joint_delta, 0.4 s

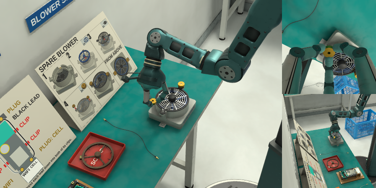R joints -23 10 90 41 -102 91, 376 202 121, 1 1 -100, 50 -87 0, 20, tips 0 -18 153, 15 9 152, -17 10 153. Torso joints 837. Camera -400 712 1076, 61 -36 -70, -57 -82 -7

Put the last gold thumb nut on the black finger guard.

R502476518492410390485t500510496i489494495m513492494
